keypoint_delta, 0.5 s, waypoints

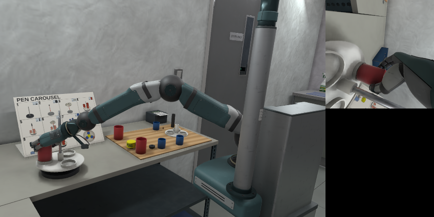R -463 446 1020, -51 61 61, -77 0 -64, 50, tips 16 15 124, 21 80 125, 4 81 125. Camera 564, 2 24 97, 100 -7 0

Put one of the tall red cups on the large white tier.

R501508500488499491511499509t500511499i499493500m500496499
